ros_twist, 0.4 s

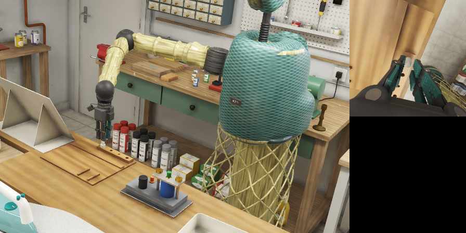R 616 -437 85, 0 -1 -100, -99 -15 0, 22. Camera 1878 1053 1042, -70 -59 -39, -67 74 9

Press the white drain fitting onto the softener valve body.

twist: {linear: {x: -0.002, y: -0.001, z: -0.062}, angular: {x: 0.00, y: 0.00, z: 0.00}}
gripper: {position: 0.022}
